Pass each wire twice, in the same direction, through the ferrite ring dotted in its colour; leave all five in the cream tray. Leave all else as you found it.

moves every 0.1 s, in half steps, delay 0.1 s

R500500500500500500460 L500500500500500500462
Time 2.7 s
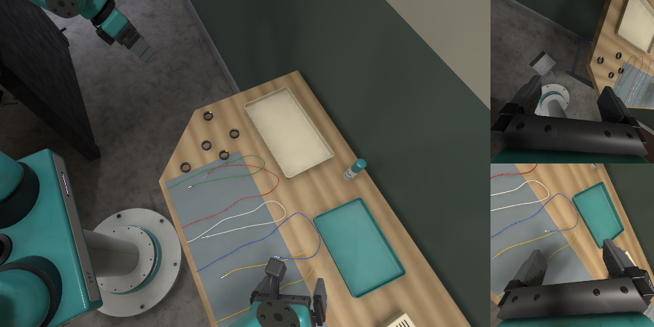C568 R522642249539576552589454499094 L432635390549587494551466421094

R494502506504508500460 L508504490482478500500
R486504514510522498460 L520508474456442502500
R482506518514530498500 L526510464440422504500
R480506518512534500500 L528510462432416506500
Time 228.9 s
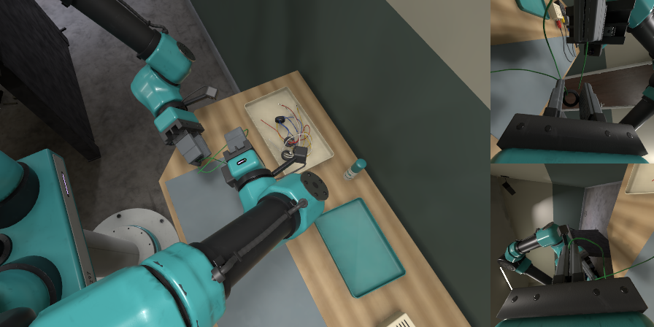C568 R493622323464516592532595496000 L474632310554516418467414462027

R520488518
R508494508
hold
hold
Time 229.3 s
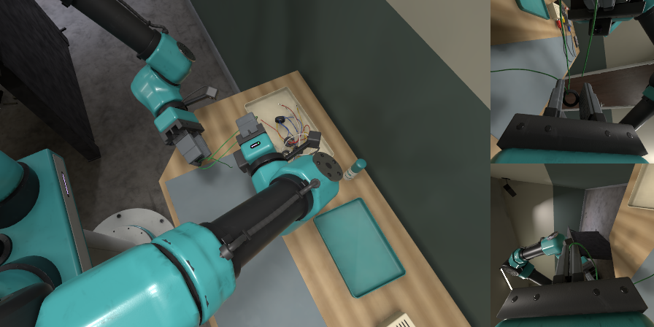C568 R498619328465516592532595496000 L474632310554516418467414462027

R500502500498500500500
hold
hold
R496510510
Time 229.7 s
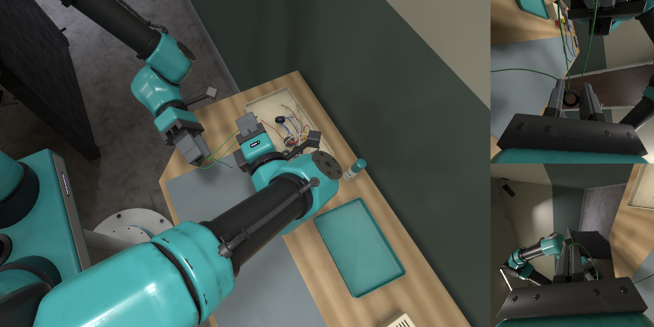C568 R498619328465517592532595495000 L474632310554516418467414462027

R492520520
R484520518
R476514510
R476510506
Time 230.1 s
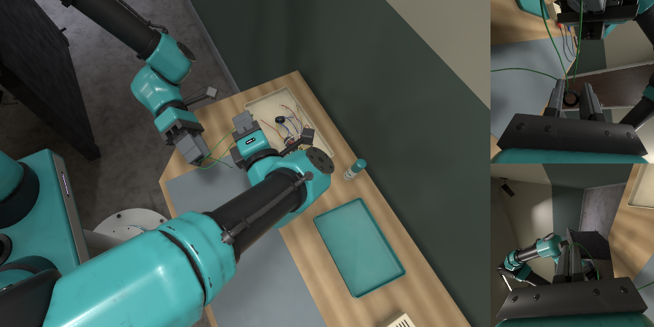C568 R495622331465517592532595495000 L474632310554516418467414462027

R478508504
R484504504
R490502504
hold
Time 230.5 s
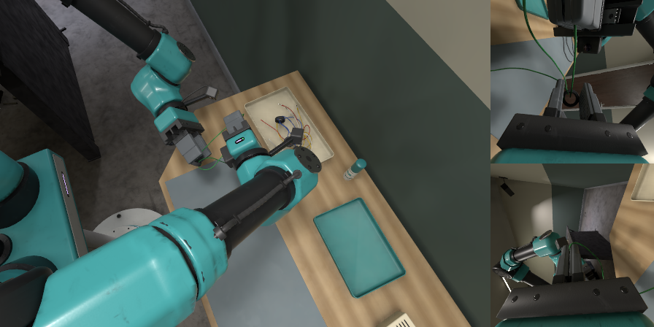C568 R491624332465517592532595495000 L474632310554516417467414462027

hold
R500500500
hold
R498502498
R494504484
R492508472
R488512468
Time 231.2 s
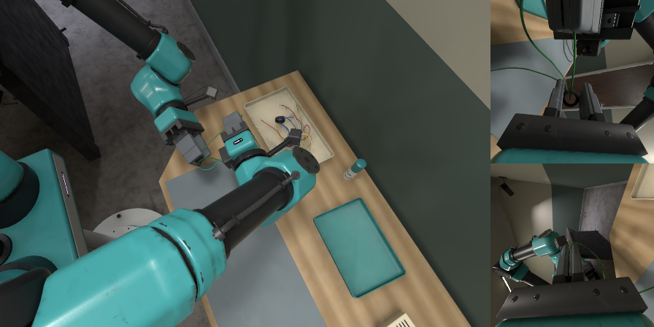C568 R490624331465517592532595495000 L474632310554516418467414462027

R484514470504500498500
R476514456518504494500
R468516444532506490500 L500500500502500498500
R468514442540504482500 L500498498508500490500
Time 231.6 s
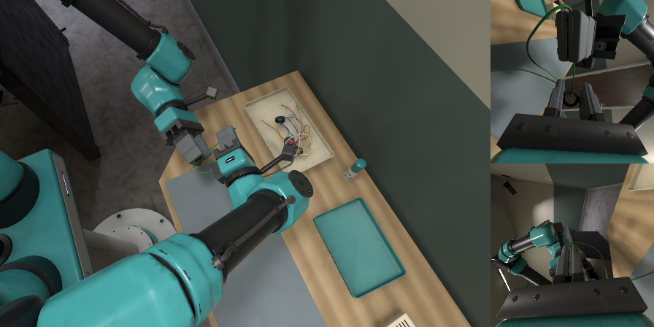C568 R486627323466512593534594500000 L474632310554516418467414462027

R472508454544502474500 L500498500516500482500
R478500466540502470500 L498496498522500476500
R482498478534500470500 L500494502524498472500
R486500484526498470500 L504490504522496470500
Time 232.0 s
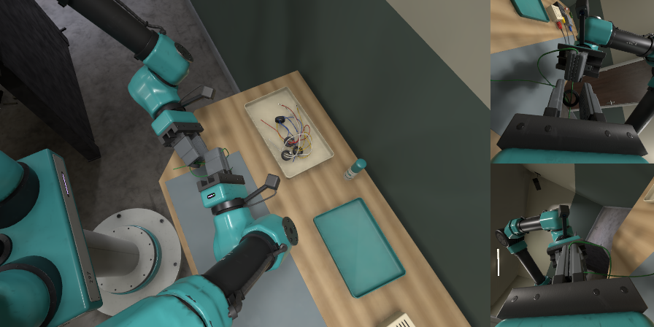C568 R480628313470488595551582526000 L473632309555519418457422454027

R494496492520498476512 L500496500520500476500
R496496496512498486500 L498498498512500484500
R500498500
L500500500
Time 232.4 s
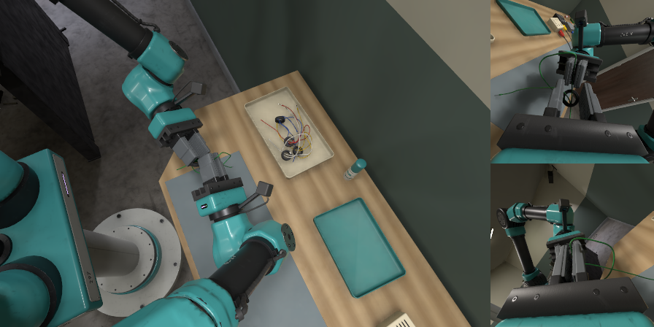C568 R478628311466480592564567538011 L474631309560519422445439443027

R502500500498502498506
R504504500490514492500
R506506500482526486500
R508506498478532482500
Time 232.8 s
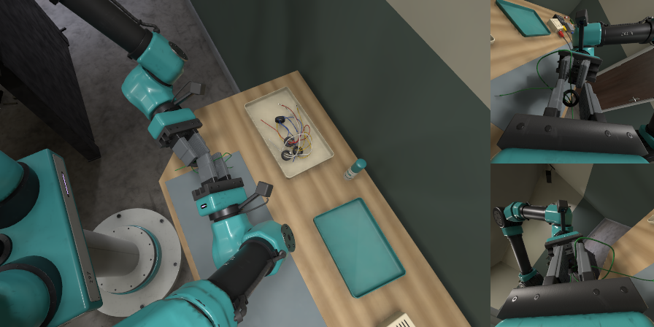C568 R479628311469483594567566534018 L474631310560519422445439443027

R510506492478532482500
R510506472484520492500
R508504456492504504503
R498500462502488516500
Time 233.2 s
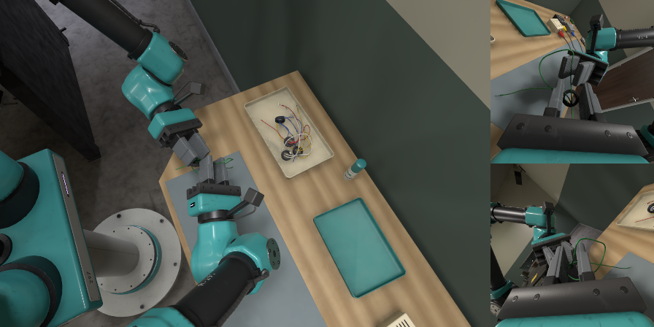C568 R481629308488500599578561509018 L474631310560519422445439443027

R486502472510480524500
R466516476510488530500
R448534474506504532500
R438546474500518528500
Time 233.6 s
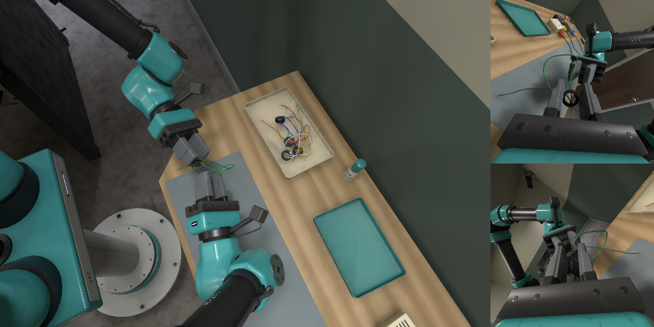C568 R477631301480493598566573519021 L474631310560519422445439443027

R440552476496524522500
R462532486496516514500
R488510496
hold
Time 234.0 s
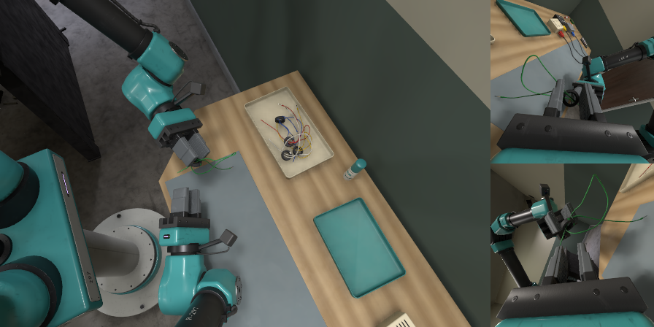C568 R466640296496492600554583509021 L474631309560519422445439443027

R500500500
R498500500498500500497
R492496506490498510500
R486490512484494522500
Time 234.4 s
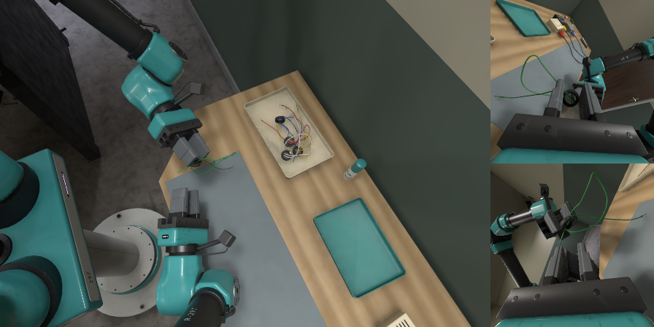C568 R465640296496492600554584509020 L474631309560519422445439443027

R482488514480492526500
R484488514478494526500
R484488514478494526500
R482488514478492526500
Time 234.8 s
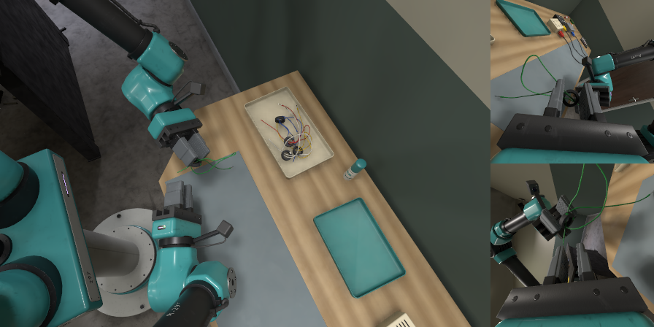C568 R462638299491505599538592498018 L474631309560519422445439443027

R486488518480492526500
R490490522482494524500
R502494524488496514500
R512498522496498504500
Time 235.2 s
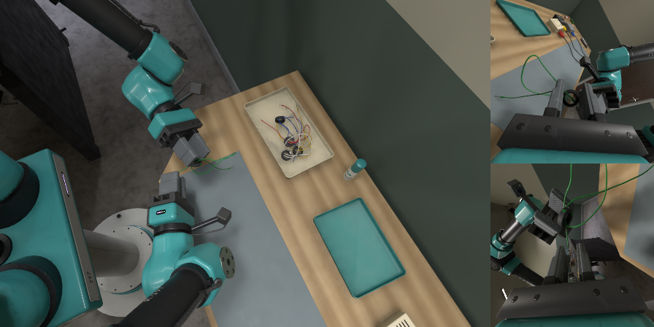C568 R459635303484518597520597485018 L474631309560519422445439443027

R512500514
hold
hold
R500500500500500500482
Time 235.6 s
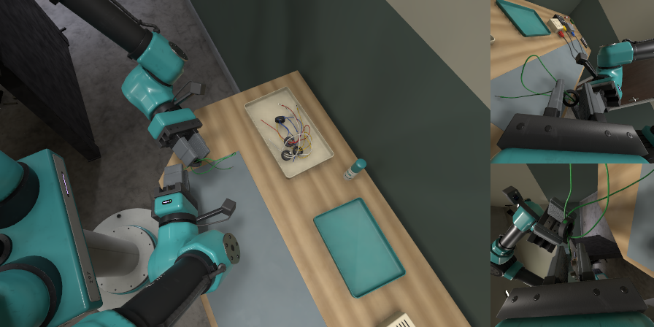C568 R461635306482520596518597484018 L474631309560519422445439443027

hold
hold
hold
hold
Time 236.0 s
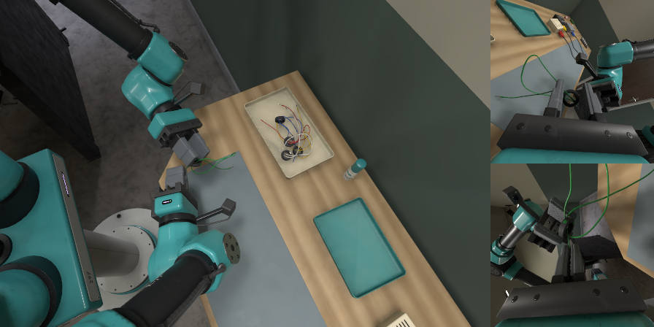C568 R461635306482520596518597484000 L474631310560519422445439443027

hold
R494502494500498496500 L502500500498500502500
R486506486502498490500 L502500498496500506500
R480510476504496484500 L504502496494500508500
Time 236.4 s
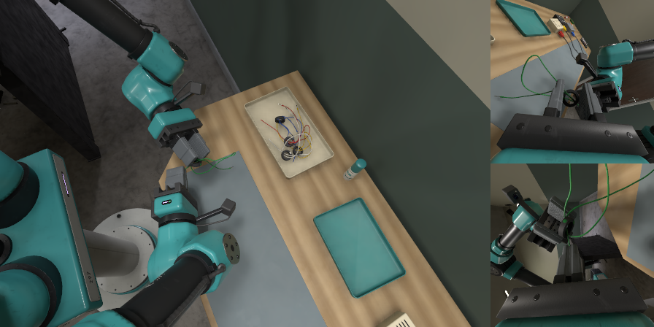C568 R460635305482520596519597484000 L474631310560519422446438444027

R476516470504494482500 L506502496492500510500
R474522466504494478500 L506502494490500512500
R474528464506492476500 L506500494488500512500
R476534462506492474500 L506500494488500514500
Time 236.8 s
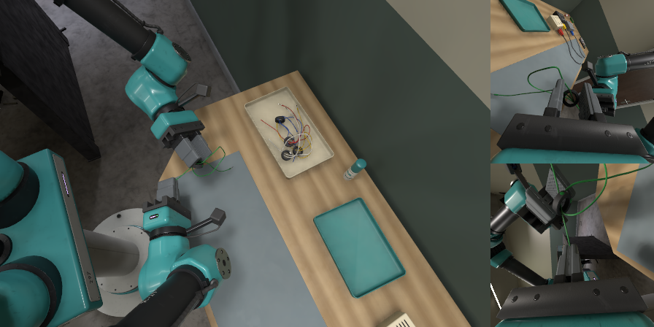C568 R455639299481519596533594488000 L475631309558519421451431447027

R478540462506492474500 L506502494488500514500
R480544462506492474500 L508502494488500514500
R484548464504492474500 L508502494490500514500
R488548468504492476500 L506502494490500512500
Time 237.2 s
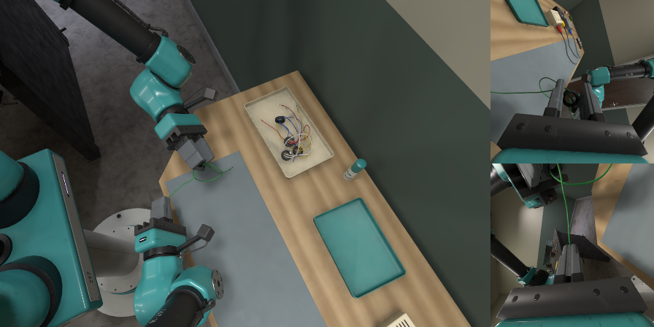C568 R450647291479518596552585495000 L477632307556517419459421454027

R492546472504492480514 L506502496490500510500
R494528484504496488500 L504502498494500506500
R498508496
hold
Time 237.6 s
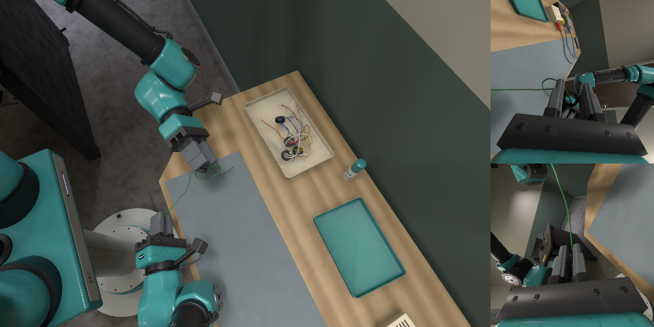C568 R448656285478518596564577500012 L478632306555516418465416459027

R500500500498500500500
hold
R500500500
hold
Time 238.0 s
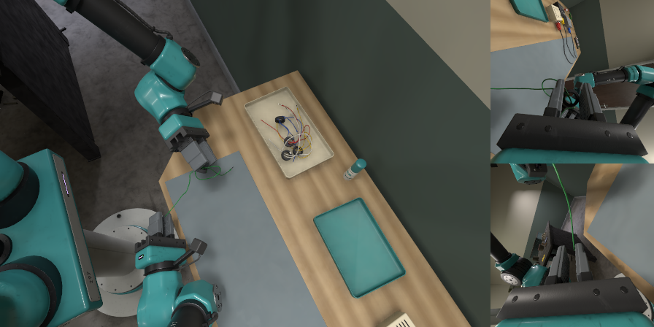C568 R448656285478519596564577500014 L478632306555516418465416459027

hold
R524492468492512504536 L520468528506500500500
R548484434482524508500 L542440556514500498500
R554480420478528510500 L552436568520498496500
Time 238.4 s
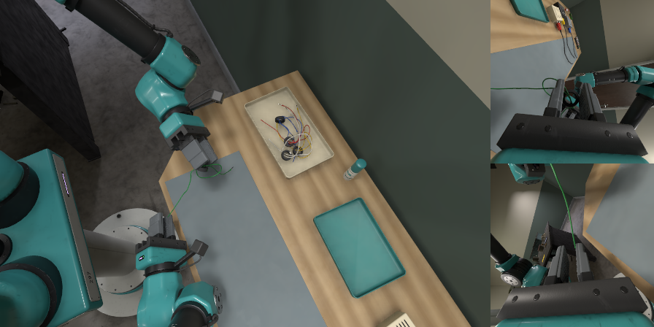C568 R450655282481521596563578496020 L479630309555518418465416458027

R552482424478528510500 L558450572520496496500
R552480422478528510500 L564462580522498494500
R554480422478528510500 L568476586524498494500
R554482422478528510500 L566486586524496496500
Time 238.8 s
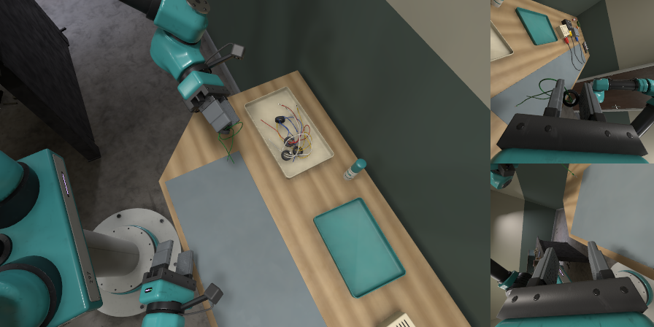C568 R462651265499536593553579470050 L492618325556528422462425446027

R550482426478526510500 L568488586526496496500
R530488456486516506500 L568492586526496494500
R510496486 L568494586526496494500
L566506582528496494500
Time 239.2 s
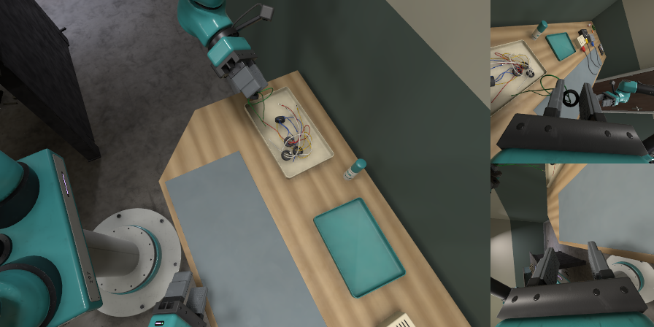C568 R472648250512549586541577451050 L507615343559540429460438432027

L560522570528496494500
L538548538524496494500
L518568508520498494500
L506578494520498496500
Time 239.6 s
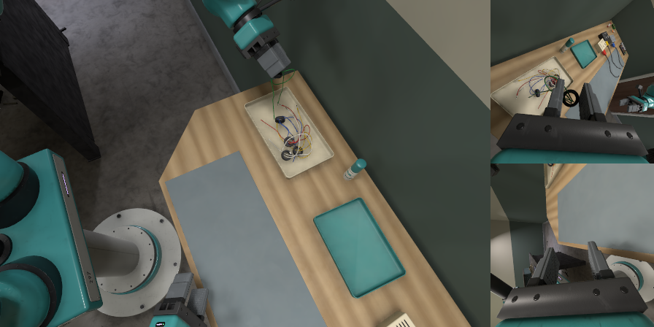C568 R472648250512549586541577450050 L518620358562550439459455421027

L504580490520498496500
L504576484520498496500
L504574478522498496500
L506576466528496494500
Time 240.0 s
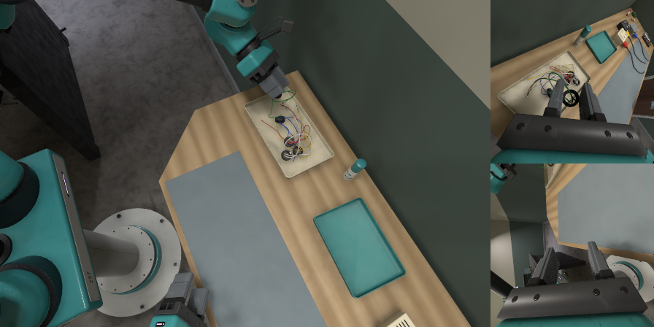C568 R472648250512549586541577450050 L520637355565556448459468415027

L508580454532496494500
L510580446534496494500
L510574446532496494500
L508560458520498496500
